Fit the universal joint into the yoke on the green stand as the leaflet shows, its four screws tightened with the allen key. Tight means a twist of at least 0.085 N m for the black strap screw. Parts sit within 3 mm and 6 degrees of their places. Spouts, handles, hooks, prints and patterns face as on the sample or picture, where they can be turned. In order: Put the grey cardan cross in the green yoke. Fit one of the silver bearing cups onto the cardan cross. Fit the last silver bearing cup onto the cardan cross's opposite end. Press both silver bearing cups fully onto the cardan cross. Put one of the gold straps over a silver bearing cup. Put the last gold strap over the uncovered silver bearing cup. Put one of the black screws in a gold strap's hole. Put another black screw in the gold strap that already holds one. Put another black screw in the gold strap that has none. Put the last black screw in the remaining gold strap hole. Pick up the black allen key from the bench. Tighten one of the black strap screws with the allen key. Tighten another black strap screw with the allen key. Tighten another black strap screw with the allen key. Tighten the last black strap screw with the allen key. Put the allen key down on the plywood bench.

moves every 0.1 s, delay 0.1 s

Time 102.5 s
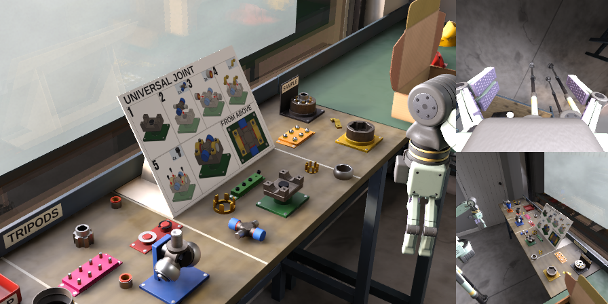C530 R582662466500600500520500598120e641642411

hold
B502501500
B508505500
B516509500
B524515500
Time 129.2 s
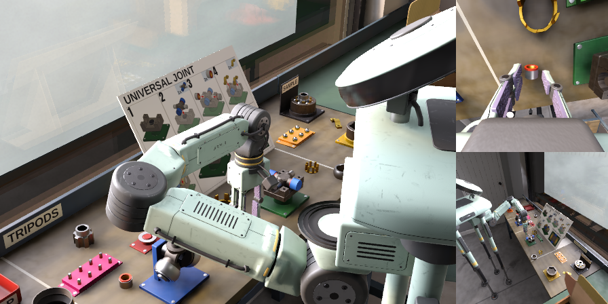C530 R513712548500600500577500564039e462650473

R498501501500500500483
hold
hold
hold
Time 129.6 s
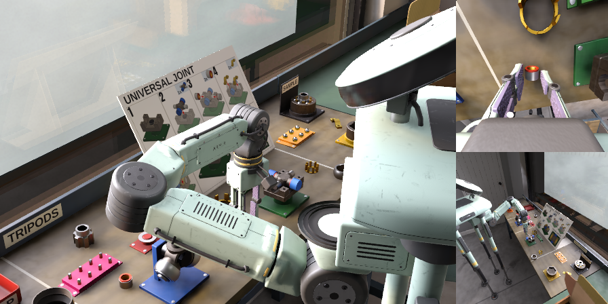C530 R513713548500600500577500564029e462650473

hold
hold
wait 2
R500493500
R500486500
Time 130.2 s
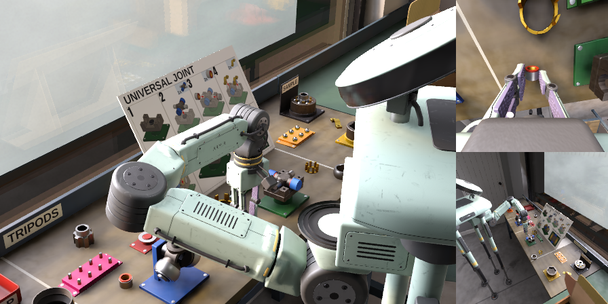C530 R513713548500600500577500564026e462650473

R502482502500506500500
R504483504500513500500
R506487505500518500500
R506490506500519500500
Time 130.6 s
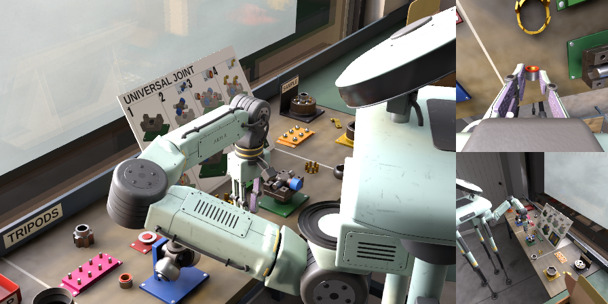C530 R514706549500600500582500557026e463649474

R507493506500520500500
R507494506500520500500e503501511
R507495506500520500500e503500510
R506495506500519500500
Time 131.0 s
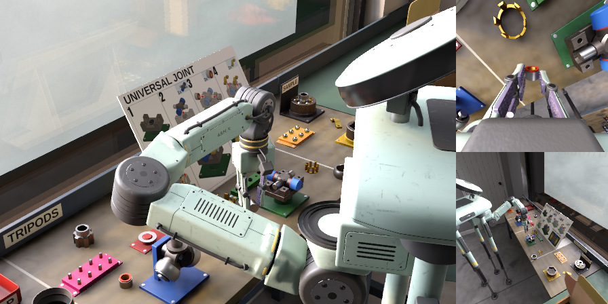C530 R516703551500600500595500532026e464650478

R506495506500519500500
R506496506500519500500
R506496506500519500500
R506496506500519500500
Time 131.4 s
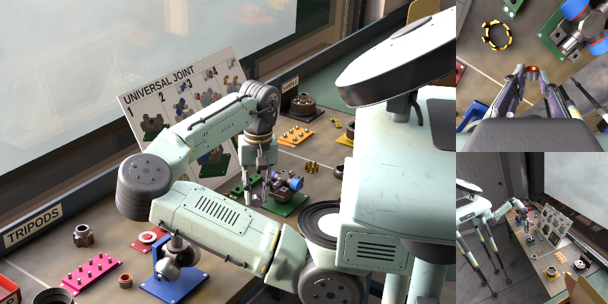C530 R519701554500600500600500505026e465651482

R506496506500519500500
R506496506500520500500e503501509
R506496506500520500500
R507496506501519500500
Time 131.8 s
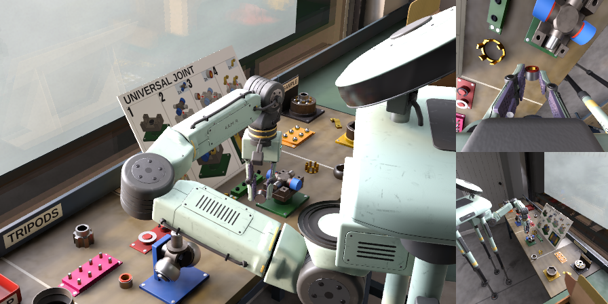C530 R521700556500600500597500478026e466653487

R507496506501519500500
R506497506500519500500
R506499507500518500500
R506501507500515500500
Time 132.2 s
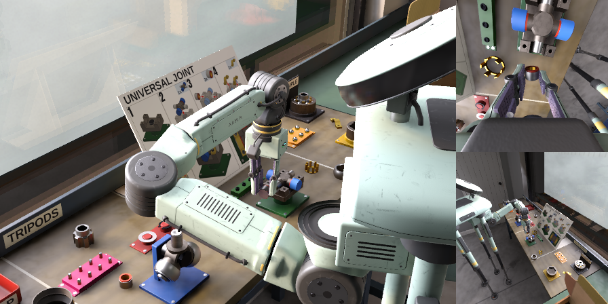C530 R524698559500600500588500452026e467654491

R506503508500509501500
R506504507
R504503505500500500500
hold
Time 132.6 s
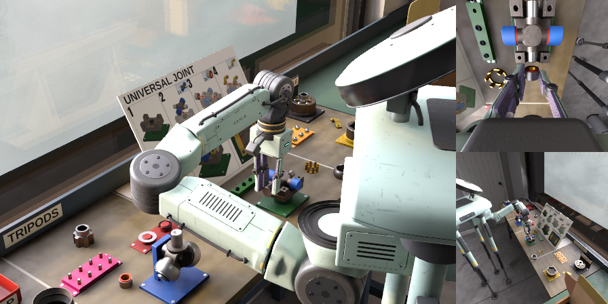C530 R526699562500600500580500440026e469656495

hold
hold
hold
R503500503500500500492e502496502
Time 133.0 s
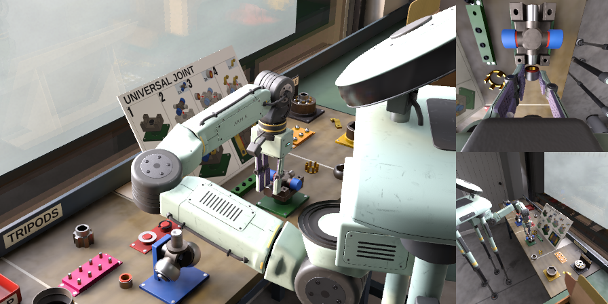C530 R527699562500600500580500440026e469656495

R505500507
R507500509
R507500510
R507500510
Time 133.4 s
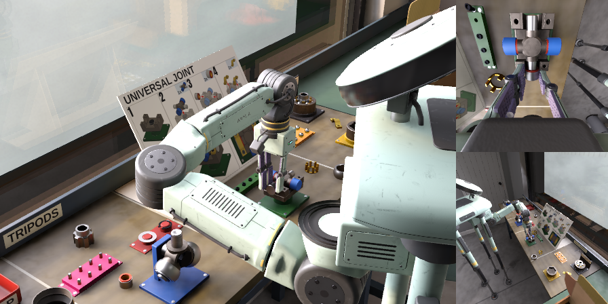C530 R529699565500600500580500440026e470655498

R507500510
R506500508
R505500507
hold
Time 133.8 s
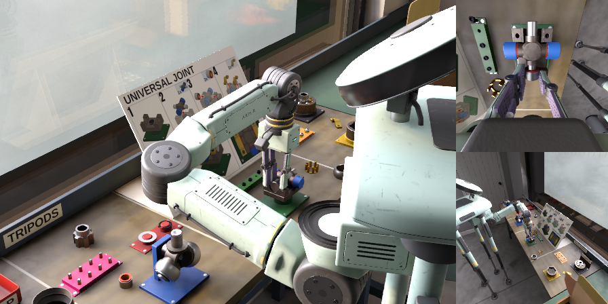C530 R531699568500600499580500440026e473655502

hold
R500500501
hold
R500500501500500500510
R500500500500500500508
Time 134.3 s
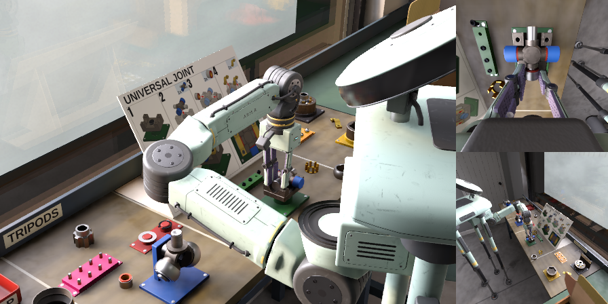C530 R532699569500600500580500440026e473655503

hold
hold
hold
hold
R500493500
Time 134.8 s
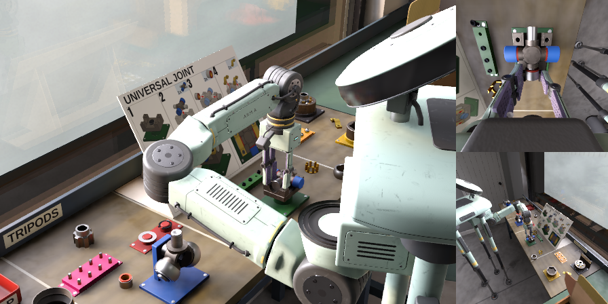C530 R532699569500600500580500440034e473655503

R499485500
R492477499499496499500
R483474498497491498509e499486491
R472479497495487497500
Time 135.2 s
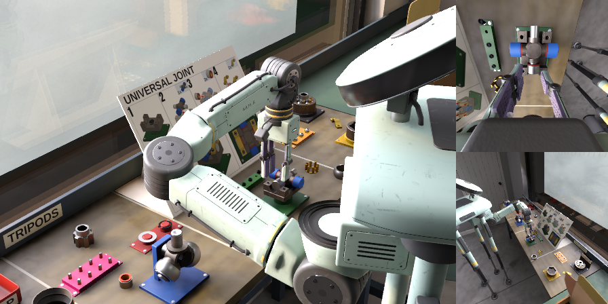C530 R530693569501600499582498443034e474653502

R466488496493484496500
R464496495492482495500e492498485
R463498495492482495500e494488481
R464499495493482496500e495488483
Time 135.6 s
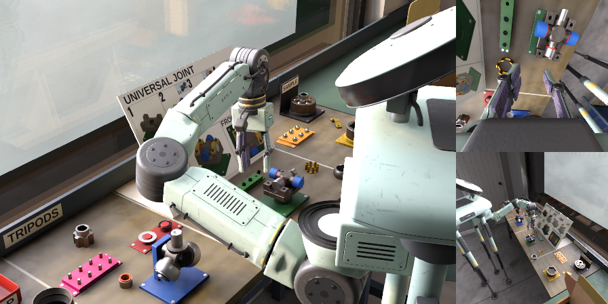C530 R516688567509599490593488464043e471650496

R465499494493482496500e494495485
R467500491493482496500
R467500489492482496500
R469500486492482496500
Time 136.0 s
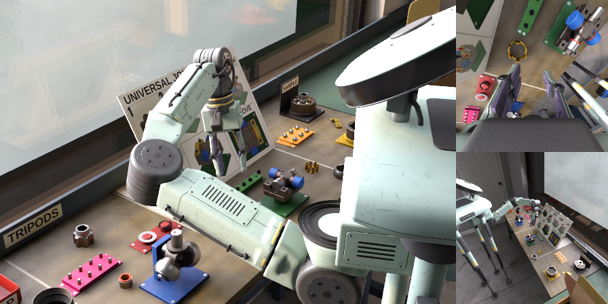C530 R502688564518597484598480491043e469648490

R471500484493483496500
R471500480493482496500
R474500479493482495500e492501479
R475500477492482495500
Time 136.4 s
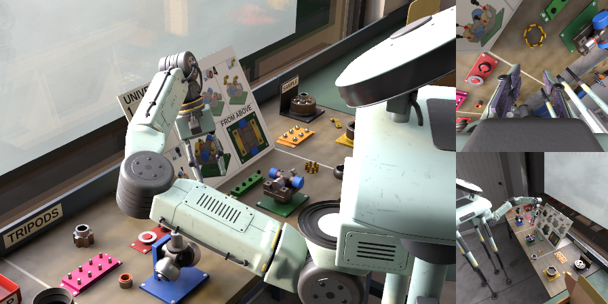C530 R490688557529594480595474518043e465650483

R477500475492483496500
R477500472492482496500
R478500471493482496500e493501470
R478500469493482495500e494500468
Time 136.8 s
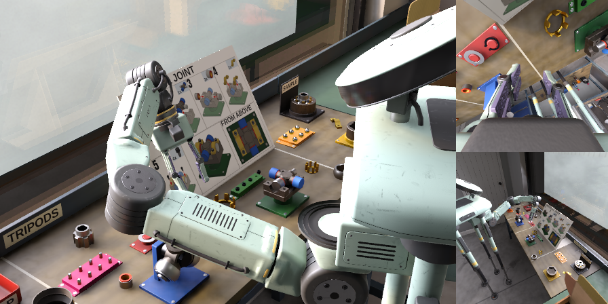C530 R480688546540589479585472544043e462651473

R480499469492482495500
R480500470492482496500
R479500469492482496500
R480500469493483496500e500499469
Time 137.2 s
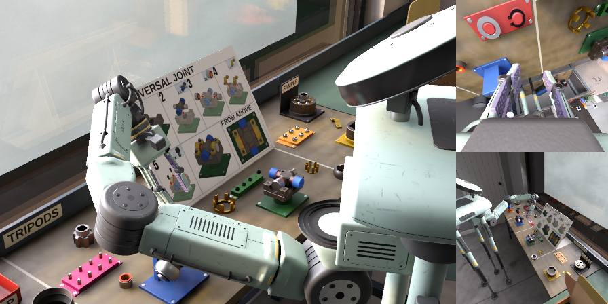C530 R472688534551584482569472567043e460651459

R479499469493482495500
R480499470492482495500
R479500470492482495500
R479502470492482496500
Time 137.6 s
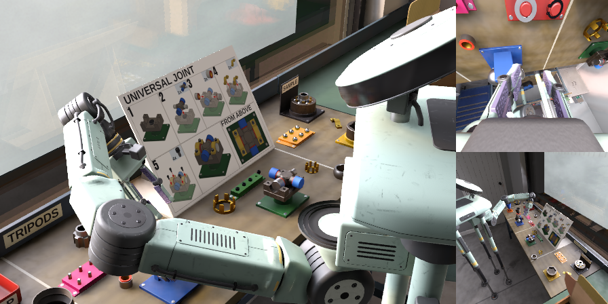C530 R464687521561578488547476585043e460652447

R480502471493483496500e504499475
R481504472493483495500e504499477
R481506473492482495500
R482510474492482495500
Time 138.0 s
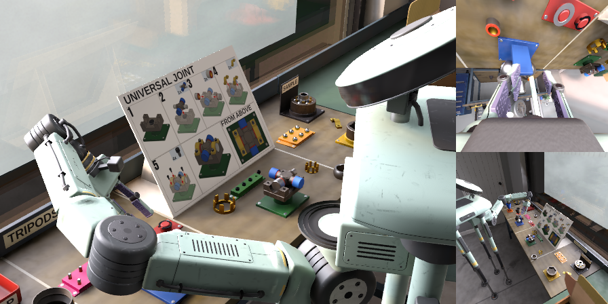C530 R456688509568573497523483596043e461652436

R484513476492482496500
R487520480493483496500
R489526484493483496500e503508483
R491528489494485496500e503510485
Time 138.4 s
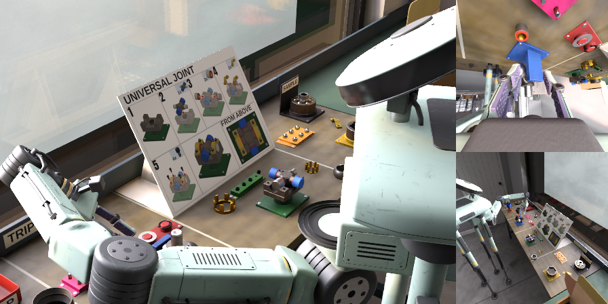C530 R449695500572569507497493600043e463655427

R494526492495488497500e501515488
R497521495497492499500e500517490
R499514498498496500500e500510495
R500507500
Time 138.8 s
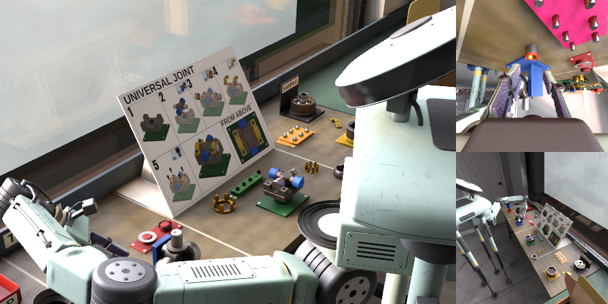C530 R447705497573567514482499598043e464661422

hold
hold
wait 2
R499503500
R499508500
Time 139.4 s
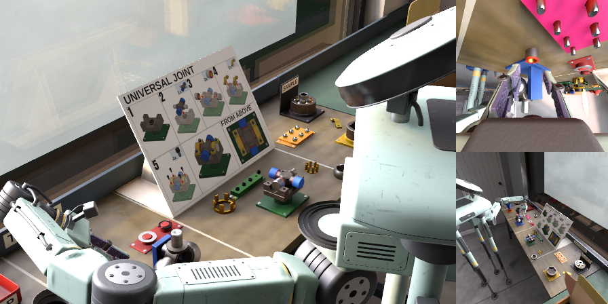C530 R447706497573567514481500598043e464662422

R500514500
R500517500
R500514500
R500509500
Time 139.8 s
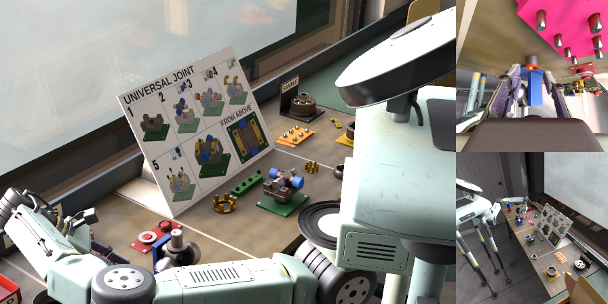C530 R447711497573567514482500598043e463664422

R500504500
hold
hold
R500500500500500500480
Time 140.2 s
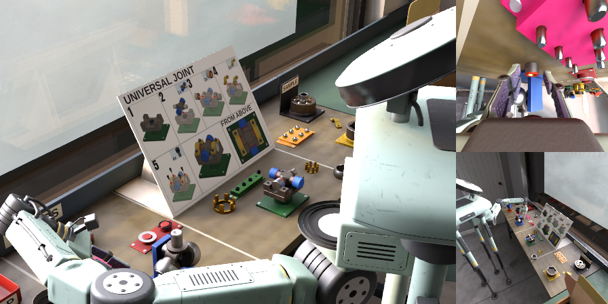C530 R447713497573567514482500598043e463666422

hold
hold
hold
hold
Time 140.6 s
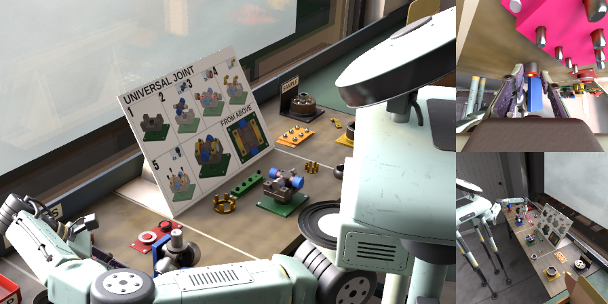C530 R447713497573567514482500598028e463666422

hold
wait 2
R500493500
R500485501e501490501
R502472505502502502500e502482502
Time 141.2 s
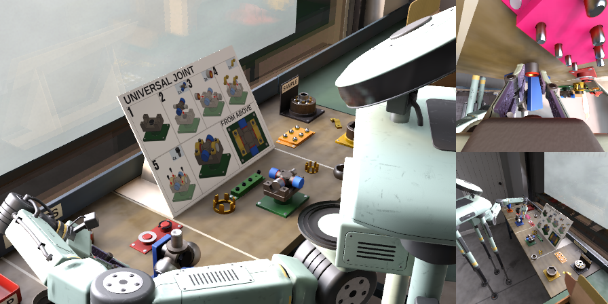C530 R447712497573567514482500598026e463666422

R504461510503505505500e502477506
R506453517505508508500e502473510
R508451523506510509500e501472516
R510455530507512511500e500474521
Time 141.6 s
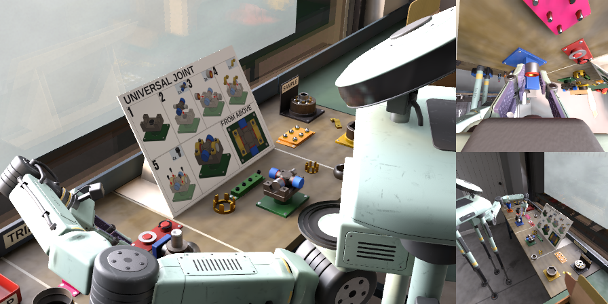C530 R449695502568572512490494599026e464657424

R512463536507513512500e500477525
R515473543507513512500e499481529
R517482549507513512500e498485533
R519491553507512512500e497489536
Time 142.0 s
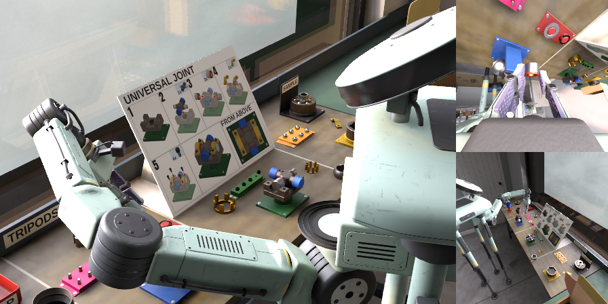C530 R454681518557582507510484598026e464647434

R520496552508511511500e498492534
R525499551508512511500
R529500548508512512500e497503530
R535500543508512512500e498503527
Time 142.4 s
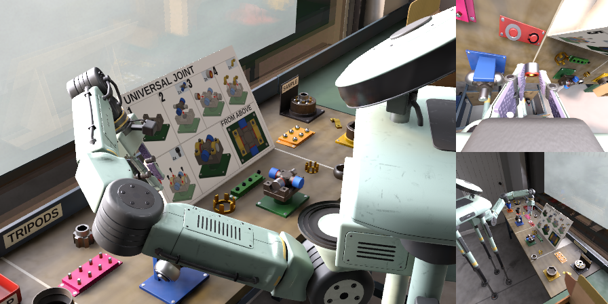C530 R463680539544590507530478593026e463643448

R541501538508512512500
R545501532507512512500e501499521
R549500528507512512500e500503521
R550500523507511511500e502500520
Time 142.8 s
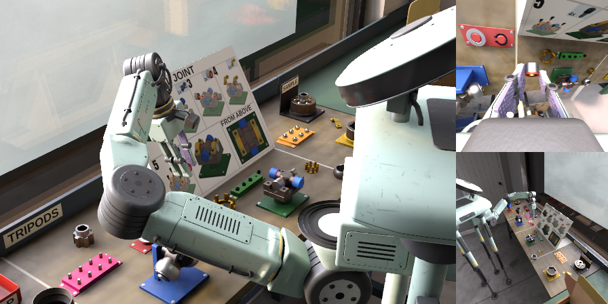C530 R480680554529595510550476584026e463643459

R551500521507511510500e502504524
R552499520507512510500e504501527
R552499520507512510500e507497529
R552499519507511511500e508500534
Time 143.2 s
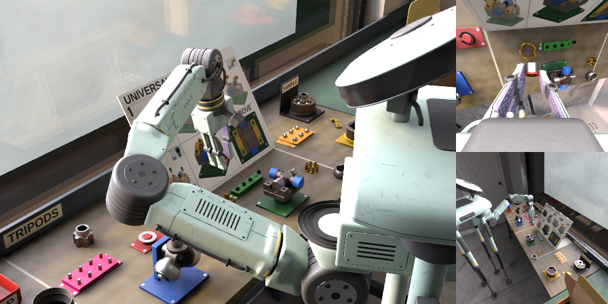C530 R501680563516598515566478572026e464644469

R553499520507511511500e511499538
R554500521507512510500e514501542
R553500521507512510500e518500543
R554500521507512511500e522498544
